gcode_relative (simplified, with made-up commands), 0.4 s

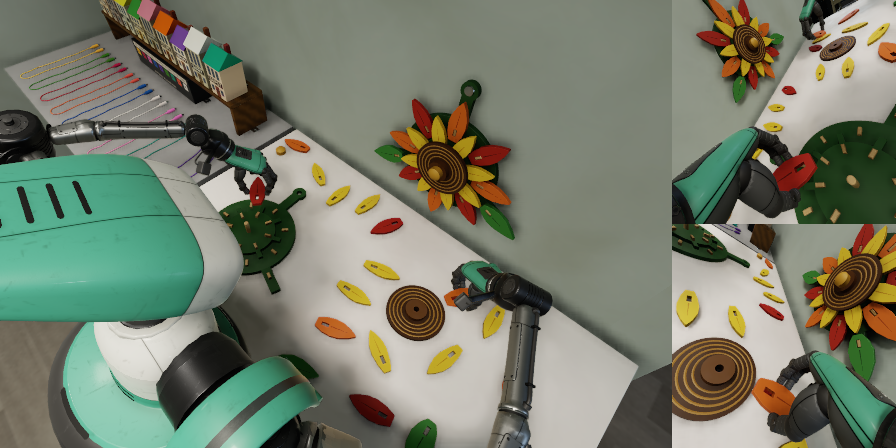R 572 -256 70, 0 1 -100, 57 82 1, 38, tips 15 17 125, 24 70 125, 7 71 125, -10 42 56, -22 42 51. L 419 305 111, 0 -1 -100, -77 63 -1, 38, tips 15 -18 125, 24 -71 126, 7 -71 126, -10 -42 56, -22 -42 51. Base. Camera 86 -335 855, 43 44 -79, 71 -70 0

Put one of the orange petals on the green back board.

T1 G91 G1 X0.0 Y0.0 Z0.0 A0.0 B0.0 C0.0 S23.4
T1 M100 (index) 0.9 1.3 0.7
T1 M100 (ring) -0.9 0.8 -0.9
T2 G91 G1 X0.0 Y0.0 Z0.0 A0.0 B0.0 C0.0 S23.5
M100 (base) 1.8 57.0 -0.1
